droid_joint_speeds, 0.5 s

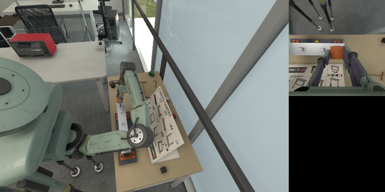R joints 17 113 -68 109 135 -100 99, 457 281 246, -25 -2 -97, -7 100 0, 36. Torso joints 620. Base. Camera 506 -305 939, 12 64 -76, 99 -14 4

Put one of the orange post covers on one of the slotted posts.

[0.00, 0.00, -0.01, 0.03, -0.02, 0.02, 0.02, 0.77, 0.000, 0.000, 0.000, 0.000]
